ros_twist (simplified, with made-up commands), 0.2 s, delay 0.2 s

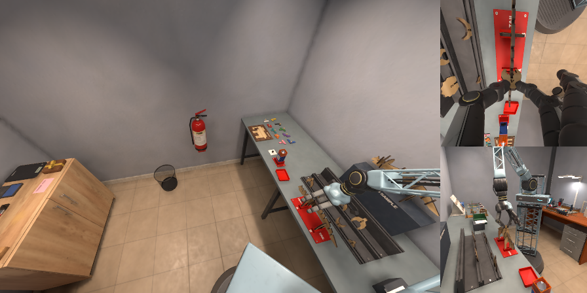R 616 -26 180, 3 16 -99, -72 69 8, 7, tips 0 -18 175, 30 95 176, 0 12 177, -30 94 176. Base. Camera 8 248 979, 59 39 -71, 55 -83 0

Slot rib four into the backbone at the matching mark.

twist: {linear: {x: 0.000, y: 0.000, z: -0.024}, angular: {x: 0.00, y: 0.00, z: 0.00}}
gripper: {position: 0.000}
thumb: {thumb_x: 0.000, thumb_y: 0.000, thumb_z: 0.000}
index: {index_x: 0.000, index_y: 0.000, index_z: 0.000}
middle: {middle_x: 0.000, middle_y: 0.000, middle_z: 0.000}
ring: {ring_x: 0.000, ring_y: 0.000, ring_z: 0.000}
cmd_vel: {linear: {x: 0.000, y: 0.000}, angular: {z: 0.00}}
